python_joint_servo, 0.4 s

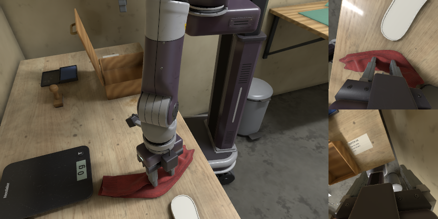R joints 2 5 31 122 0 21 -2, 329 -196 208, 0 0 -100, 0 -100 0, 94. L joints 65 53 30 77 0 21 54, 238 563 21, 0 -1 -100, 87 49 -1, 41. Torso joints 723. Base. Camera 256 887 519, -7 -75 -66, -99 11 -2
right.servo_j([0.033, 0.093, 0.546, 2.128, -0.002, 0.374, -0.032])
right.gripper.move(0.094)
left.servo_j([1.128, 0.922, 0.520, 1.346, 0.007, 0.362, 0.949])
left.gripper.move(0.041)
torso.move(0.723)
base.move(0.000, 0.000, 0.000)

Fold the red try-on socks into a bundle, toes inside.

right.servo_j([0.031, 0.095, 0.546, 2.127, -0.004, 0.375, -0.027])
left.servo_j([1.117, 0.960, 0.509, 1.309, 0.003, 0.369, 0.960])
left.gripper.move(0.020)
